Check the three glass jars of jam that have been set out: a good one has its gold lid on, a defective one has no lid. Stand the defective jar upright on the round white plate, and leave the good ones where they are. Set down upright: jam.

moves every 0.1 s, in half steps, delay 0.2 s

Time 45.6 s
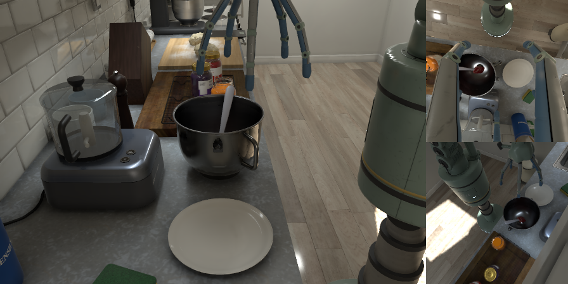C530 R518548413500600500429500429183t500400692i595469692m559581692r441581692l405469692e561441422

hold
R498502510500502500500t500506500i494502500m497495500r503495500l506502500
R496506528500504500500t500512500i489504500m493491500r507491500l511504500
R491510552501508501500t500511500i489503500m493491500r507491500l511503500
R488512572500512503500t500508500i490503500m494491500r506491500l510503500
R484516589500514503500t500505500i490503500m494491500r506491500l510503500
R482520601501514504500t500505500i490503500m494491500r506491500l510503500
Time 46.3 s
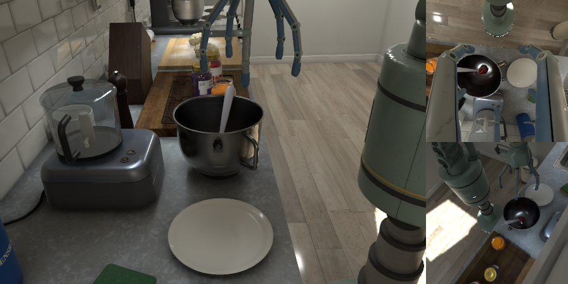C530 R516549423499600500426499433160t500414692i581474692m550569692r450569692l419474692e559441429

R484522606503516503500t500506500i490503500m494491500r506491500l510503500
R485522604503516503500t500508500i490503500m494491500r506491500l510503500
R484522606503516503500t500508500i496501500m498497500r502497500l504501500
R484522606503516503500t500509500i496501500m498497500r502497500l504501500
R484522606503516503500t500509500i497501500m498498500r502498500l503501500
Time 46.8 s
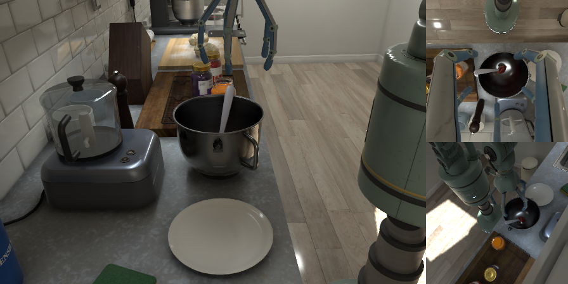C530 R511555450497600501417498444130t500425692i566478692m541556692r459556692l434479692e556445447

R482522607503516503500t500509500i481506499m488483499r512483499l519506499
R481524605503516503500t500499500i499500500m499499500r501499500l501500500
R482528604504516504500t500501500i498501500m499499500r501499500l502501500
R484530594504516504500t500499500i508497500m505507500r495507500l492497500
R487528580504512504500
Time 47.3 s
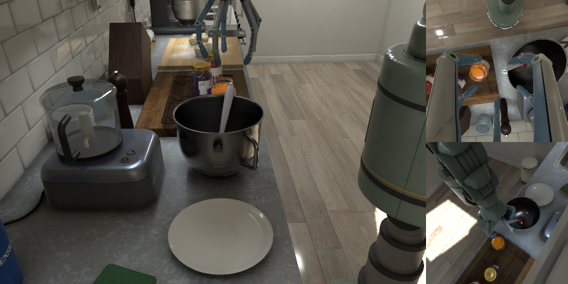C530 R507561478496600502410497457115t500433692i559481692m536550692r464550692l441481692e552452465

R491530558503508503500m502503500r498503500
R492530538
R494520520
hold
hold
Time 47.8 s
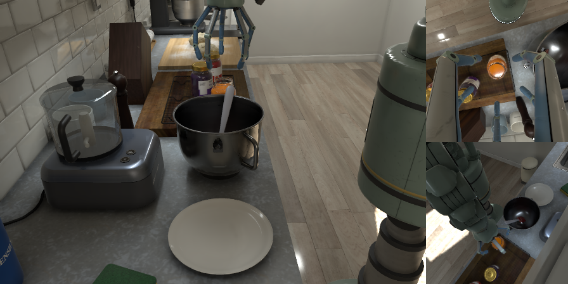C530 R505568492494600503407496463120t500434692i563480691m539553692r461553692l437480692e549459474

R500502500t500503500i499500500l501500500
R499518501t500509500i494502500m497495500r503495500l506502500
R500536503t500513500i489504500m493491500r507491500l511504500
R498556504500502500500t500509500i489504500m493491500r507491500l511504500
R497570506i495502500m497496500r503496500l505502500
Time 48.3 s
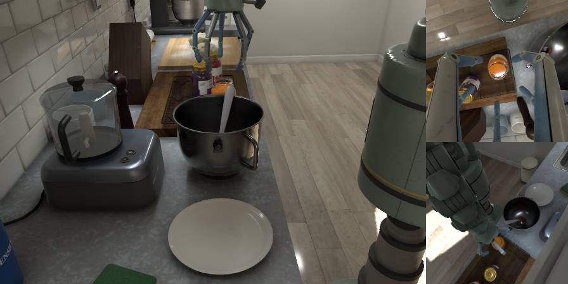C530 R504572493494600503407496463106t500443692i556482691m535548692r465548692l444482691e548461475

R497576506t500503500i496501500m497496500r503496500l504501500
R498572504t500510498i485505498m491487498r509487498l515505498
R500562503t500501500i498501500m499499500r501499500l502501500
R500552503t500498500m502502500r498502500
R500538503
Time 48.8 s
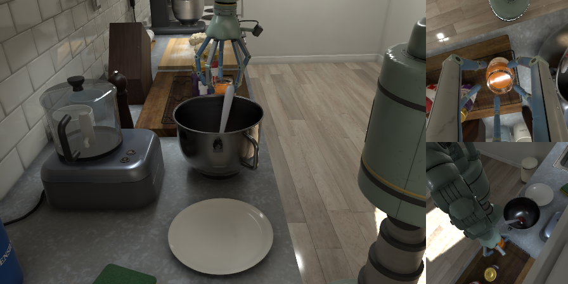C530 R504590494494600503407496464079t500453691i544486691m526536691r474536691l458486691e542474478

R500528503
R500516500
hold
hold
hold
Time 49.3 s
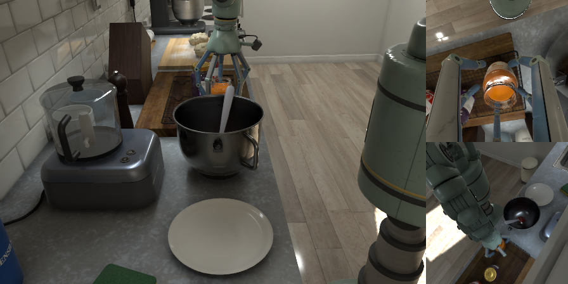C530 R504597495494600504407496464090t500449691i548484691m530541691r470541691l452484691e540478479

hold
Rt500505500i495502500m497496500r503496500l505502500
hold
Rt500505500i495502500m497496500r503496500l505502500
Rt500505500i495502500m497496500r503496500l505502500
Rm497496500r503496500l505502500
Rt500505500i501500500m500500501r503496500l505502500
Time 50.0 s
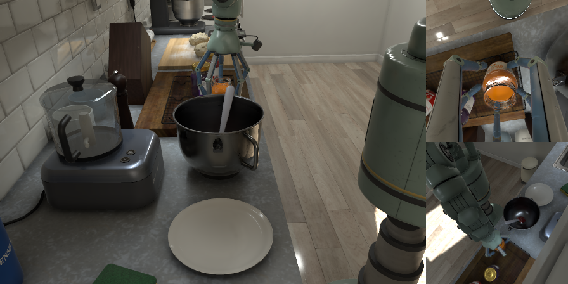C530 R504597494494600504407495464079t500455691i544486692m527537691r473537691l457486692e540478479

Rt500505500i501500500m501501500r503496500l505502500
Rt500505500r503496500l505502500
Rt500505500r503496500l505502500
Rt500505500r500499500l505502500
R500500500t500499500l505502500
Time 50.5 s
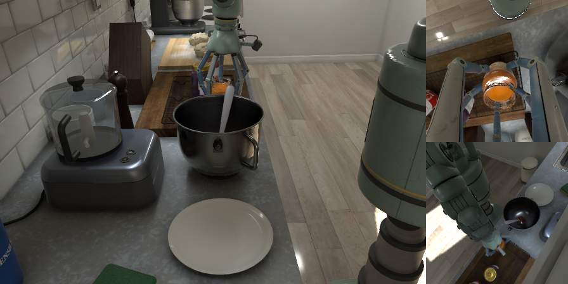C530 R504597495494600504407495464070t500462692i543486692m527537692r477531692l465489692e540478479

Rt500499500l505502500
Rt500519494i476508494m485479494r515479493l523507492
Rt500537487i452516483m470459483r529460481l545515479
Rt500549478i435521469m460445469r539447466l561520464
Rm460445469
R500494500t500546479l558519466
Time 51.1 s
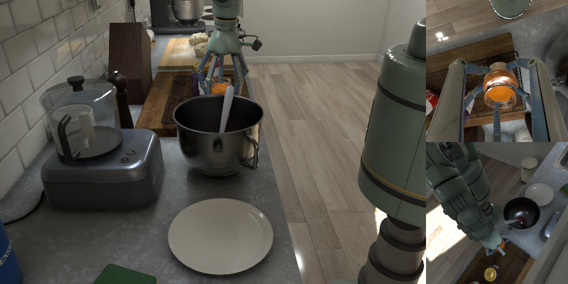C530 R504597495494600503407496464064t500466691i541487691m526536691r479529691l471491691e540478479

R500486500
R500474500m459444468
R500462500
R500450500
R500444500
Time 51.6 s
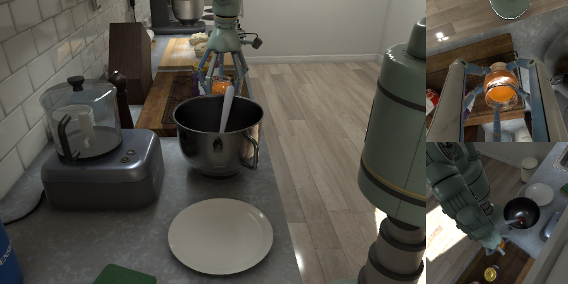C530 R504594494494600504407496464063t500467690i541487691m526536691r479529691l472491691e541475478

R500448500
R501460499
R500476500
R500488500i437522469r539449467l557520466
Ri437522469r539449467l557520466
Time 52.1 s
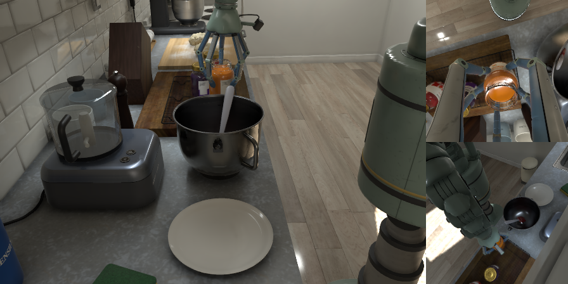C530 R504582494494600504407496464063t500467690i541487691m526536691r479529691l472491691e545468477

Ri437522469r539449466l557520466
Rt500545480i437522469r539449466l557520466
R500494500i437522469r539449466l557520466
R500480500i437523469r539449467l557520467
R500462500i437523469r539449467l557520467
R500440497i437523469r539449467l557520467
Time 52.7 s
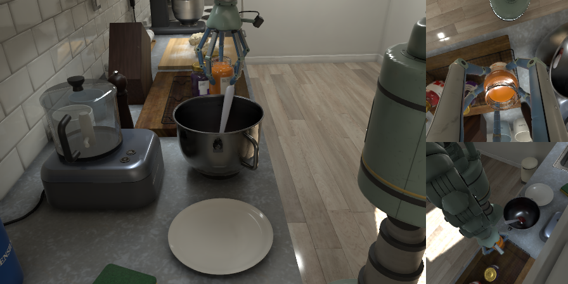C530 R504580494494600504407496464063t500467690i541487691m526536691r479529691l472491690e545467477

R500422492i437523469r540449467l557520467
R496406479499496501500i437523469r540449467l557520467
R497400462499492499500i437523469r540449467l557521467
R495408436500486500500i437523469r540449467l557521467
R496426414500480500500i437524469r540450467l557521467
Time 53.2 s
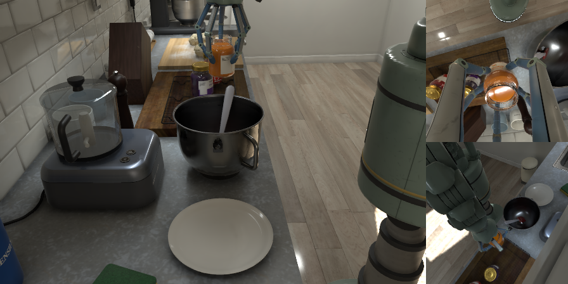C530 R504560490494600503408495461063t500467690i541487691m526536691r479529691l472491691e550454471

R496452397499476499500i437524469r540450467l557521467
R495470389499476499500i437524469r540450467l557521467
R495486384499474499500i437524469r540450467l557521467
R494494382499474499500i437524469r540450466l557521467
R494498382497474500500i437524469r540450466l556521467
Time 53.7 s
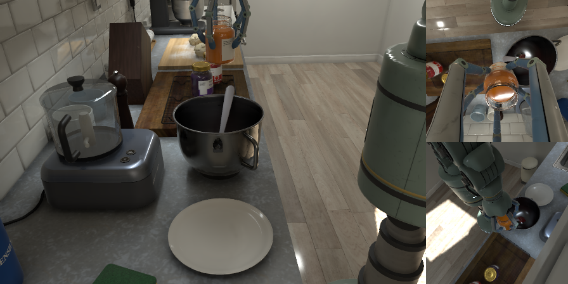C530 R502549464493600503418496443063t500467690i541487691m526536691r479529691l472491691e553445454

R495498384497474500500i437524468r540450466l556521467
R497496385497474500500i437524468r541450466l556521467
R494498385499474499500i437524468m459444467r541450466l556521467
R494506385499474499500i437524468m459444467r541450466l556521467
R495516387497474500500i438524468m459444467r541450466l556521467
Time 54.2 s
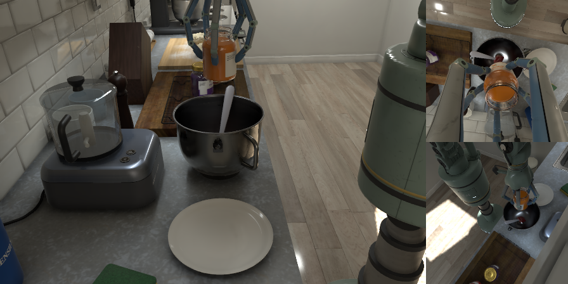C530 R501549433494600501434496425063t500467690i541487691m526536691r479529691l472491690e551445434

R497528391497476500500i438524469m459444467r541450466l556521468
R495540395497476500500t500545481i438525469m459444467r541450466l556521468
R495554401497478500500i438525469m458444467r541450466l556521468
R496564408497480500500i438525469r541450466l556521468
R497578421500482500500i438525469r541450466l556521468
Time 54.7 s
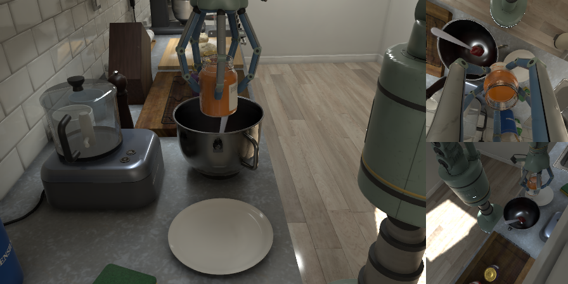C530 R499559404494600499452496413063t500467690i541487691m526536691r479529691l472491691e546452416

R497586429499484501500t500544481i438525469r541450466l556521468
R495590436497486503500i438525468r541450466l555521468
R498594442497486500500i438525468m458443466r541450466l555521468
R495588450499488501500i438525468m458443466r541450466l555521468
R497582459499490501500i438525468m458443466r541450466l555521468
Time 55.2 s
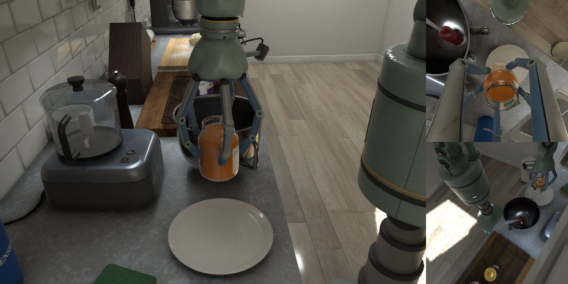C530 R499582386495600498465496406063t500467690i541487691m526536691r479529691l472491690e539468401

R498568472499494501500i438525468m458443466r542450465l555521468
R499560482499496501500i438525468m458443466r542450465l555521468
R499544490i438525468m458443466r542450466l555521469
R500530497i438525468m458443466r542450466l555521469
R499514501i438525468m458443466r542450465l555522469
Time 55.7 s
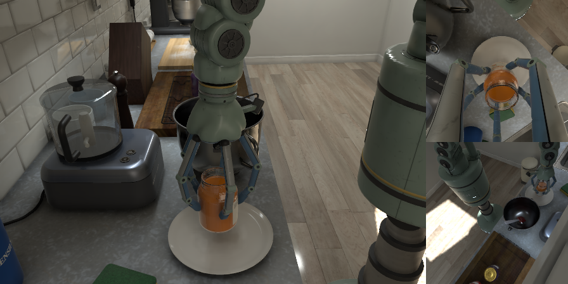C530 R498600378495600498471496405063t500467690i541487691m526536691r479529691l472491691e534482394

R499504501i438525468m458443466r542450465l555522469
Ri438526468m458443466r542450465l555522469
Ri438526468m458443466r542450465l554522469
Ri438526468m458443466r542450465l554522469
R500498500i438526468m458443466r542450465l554522469
R500504500i438526468m458443466r542450465l554522469
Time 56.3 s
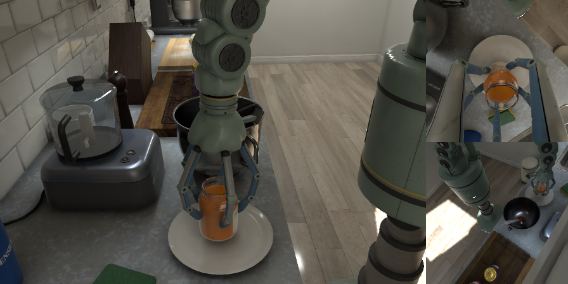C530 R498603378495600497470496405063t500467690i541487691m526536691r479529691l472491691e533484394

R500508500t500543482i438526468m458443466r542450465l554522470
R501508501i438526468m458443466r542450465l554522470
R501506501i438526468m458443466r542450465l554522470
R501508501i438526468r542450465l554522470
R500508500i438526468r542450465l554522470
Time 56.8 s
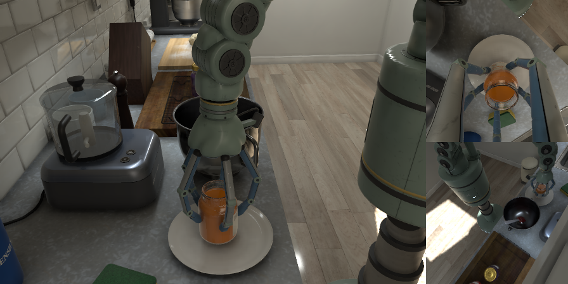C530 R498605378495600497470496405063t500467690i541487691m526536691r479529691l472491691e533486393

R500508500i438526468r543450465l554522470
R500508500i438526468r543450465l554522470
R500508500i438526468r543450465l554522470
R500508500i438526468m458443466r543450465l553522470
R500496500i438526468m458444466r543450465l553522470
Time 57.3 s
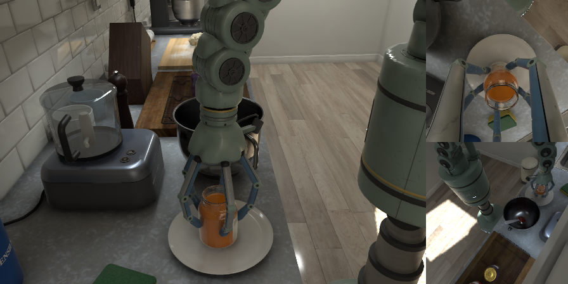C530 R498608378495600497470496405063t500467690i541487691m526536691r479529690l472491691e532488393

Ri438526468m459444467r543450465l553522470
Ri438526468m459444467r543450465l553522470
Ri438527468m459444467r543450465l553522471
Ri438527468r543450465l553522471
Ri438527468r543450465l553522471
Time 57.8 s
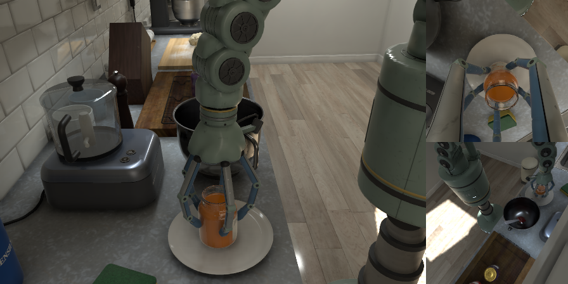C530 R498608378495600497470496405063t500467690i541487691m526536691r479529690l472491691e532488393

R503500500t500522493i466515489m477469489r524472487l529512489
Rt500501500i500500501m500500501r500500501l500500501
Rt500499500i501500500m501501500r500501500l499500500
Rt500499500i501500500m501501500r499501500l499500500
R500502500t500499499i501500499m501501499l499500499
Rt500498500i502499500m501501500r499501500l499500500
Rt500489500i508498500m504506500r495507500l488496500
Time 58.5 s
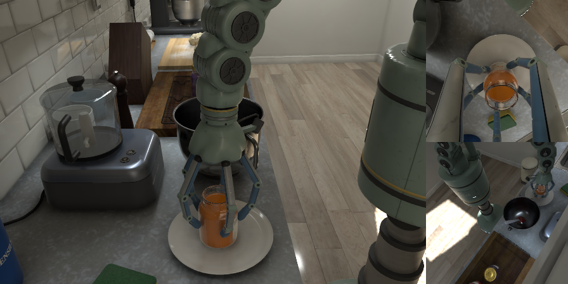C530 R498608378495600497470496405070t500464691i543486691m528538691r477532691l469490691e532488393

Rt500484501i512496500m507510500r491512500l481494500
Rt500484501i513496500m508511500r491513500l480494500
Ri507498500m505506500
Rt500496500i501500500m501501500r498503500
Ri498501500m499498500
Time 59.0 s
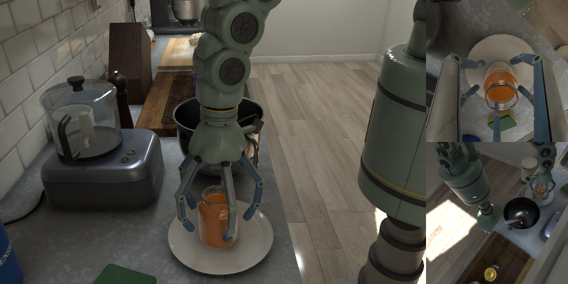C530 R498608378495600497470496405103t500445692i558481691m536550691r467545691l447483691e532488393

R500490500t500499500i497501500m498497500
R500476500m498497500
R500454500
R500434500
R504420502m499499500
R506410503
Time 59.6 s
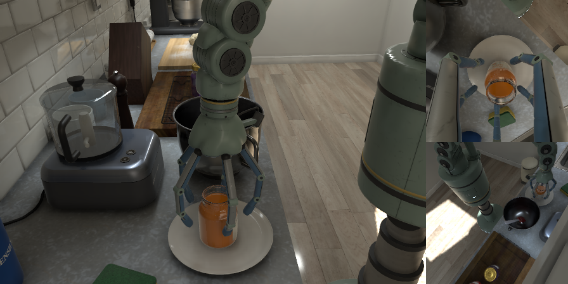C530 R498601378495600497470496405102t500443692i555482691m534547691r467546691l446483691e535481394

R510408505
R518416508
R518430508
R517448509
R511468506
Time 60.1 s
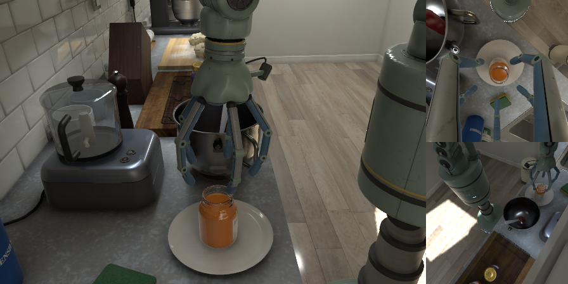C530 R501578379494600497470495405102t500443692i555482691m534546691r467546691l446483691e543464398

R504486502
hold
hold
hold
hold
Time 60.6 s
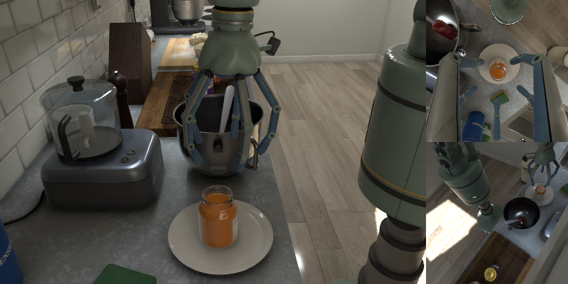C530 R503573380495600497470496405102t500443692i555482691m534546691r467546691l446483691e545461399

hold
hold
hold
hold
hold
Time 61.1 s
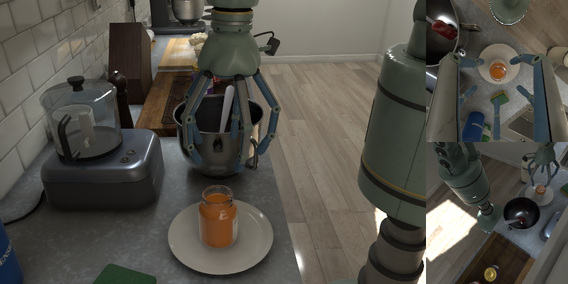C530 R503573380495600497470496405102t500443692i555482691m534546691r467546691l446483691e545461399

hold
hold
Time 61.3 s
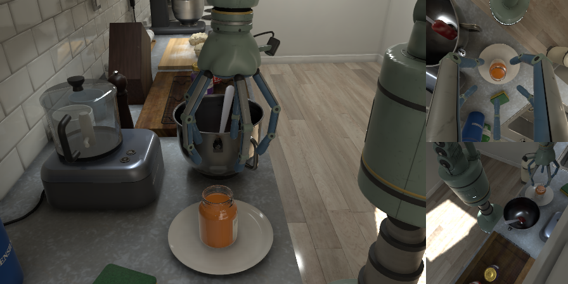C530 R503573380495600497470496405102t500443692i555482691m534546691r467546691l446483691e545461399

hold
hold
hold
hold
hold
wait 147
done
